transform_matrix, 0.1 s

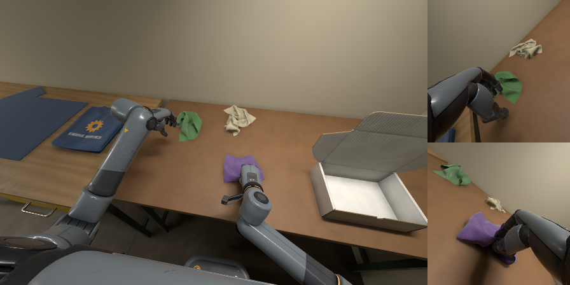R 465 -65 36, 38 0 -93, 93 0 38, 0, tips 16 37 125, 24 53 126, 6 53 126, -13 48 121. L 589 282 149, 13 -4 -99, -96 26 -13, 41, tips 17 -18 124, 26 -75 124, 6 -76 125, -15 -75 121. Base. Head 9 49. Camera 127 12 625, 65 10 -75, 15 -99 0
right matrix: -0.004 0.926 0.378 0.465 1.000 0.003 0.003 -0.065 0.002 0.378 -0.926 0.036; gripper: 0.000; thumb: 0.016 0.037 0.125; index: 0.024 0.053 0.126; middle: 0.006 0.053 0.126; ring: -0.013 0.048 0.121
left matrix: -0.258 -0.958 0.126 0.589 -0.966 0.255 -0.037 0.282 0.003 -0.132 -0.991 0.149; gripper: 0.041; thumb: 0.017 -0.018 0.124; index: 0.026 -0.075 0.124; middle: 0.006 -0.076 0.125; ring: -0.015 -0.075 0.121
base: 0.000 0.000 0.000
head: 0.151 0.852

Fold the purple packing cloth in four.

right matrix: -0.004 0.915 0.403 0.464 1.000 0.003 0.003 -0.065 0.001 0.403 -0.915 0.036; thumb: 0.018 0.044 0.120; index: 0.024 0.056 0.124; middle: 0.006 0.058 0.124; ring: -0.014 0.062 0.122
left ring: -0.016 -0.075 0.121
